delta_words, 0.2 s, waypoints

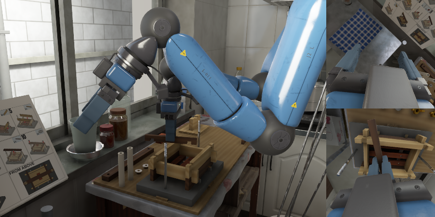R 27 324 919, 0 100 1, 20 -1 98, 11. L -149 161 569, -64 76 -7, -11 0 99, 94. Base. Camera 496, 0 24 97, 100 -1 0

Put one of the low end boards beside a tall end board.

R right 4 down 7 near 42 cw 12 close 11 L right 0 B500500500
